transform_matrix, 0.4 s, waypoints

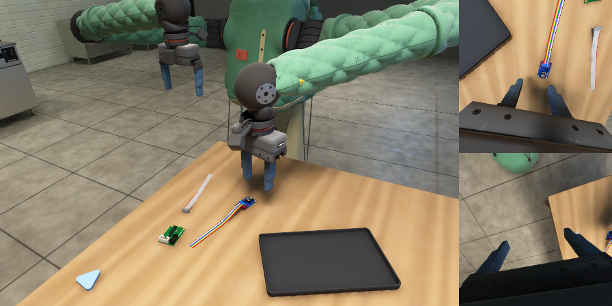R 638 69 186, 0 0 -100, 0 100 0, 110. L 772 393 70, 0 0 -100, -18 -98 0, 50. Camera 1236 661 456, -69 -51 -51, -57 82 -4
right matrix: -1.000 0.000 -0.002 0.638 0.000 1.000 -0.003 0.069 0.002 -0.003 -1.000 0.186; gripper: 0.110
left matrix: 0.984 -0.181 0.000 0.772 -0.181 -0.984 0.003 0.393 0.000 -0.003 -1.000 0.070; gripper: 0.050

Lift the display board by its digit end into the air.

right matrix: -1.000 0.000 -0.001 0.638 0.000 1.000 -0.002 0.070 0.001 -0.002 -1.000 0.186
left matrix: 0.984 -0.180 0.005 0.781 -0.180 -0.984 0.000 0.376 0.005 -0.001 -1.000 0.044
